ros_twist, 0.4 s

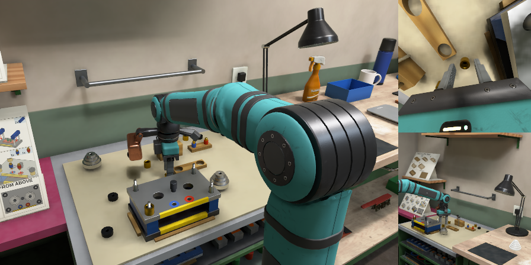R 590 -239 42, 0 0 -100, -81 58 0, 44. Camera 8 333 601, 56 -69 -45, -77 -64 4

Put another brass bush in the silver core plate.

twist: {linear: {x: 0.000, y: -0.001, z: -0.021}, angular: {x: 0.00, y: 0.00, z: 0.00}}
gripper: {position: 0.044}
